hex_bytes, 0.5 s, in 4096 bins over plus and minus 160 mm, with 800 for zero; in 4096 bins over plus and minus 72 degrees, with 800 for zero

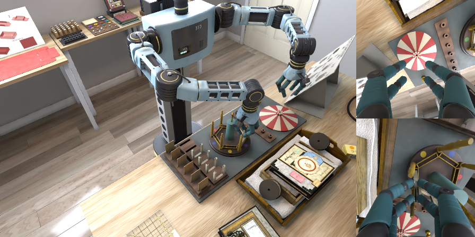R 234 754 651, 0 100 0, -79 0 61, 4, tips 18 -10 131, 19 10 131, -19 10 131, -19 -10 131. L 454 682 817, 0 100 0, -99 0 -17, 36, tips 19 26 131, 19 -26 131, -19 -26 131, -19 26 131. Base. Camera 870, -5 71 70, 100 7 0

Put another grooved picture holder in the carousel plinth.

80A810803800800800FFF800800800800800800800800800800800800800800800800800800AE1800800800800800800800800800800800800800800800
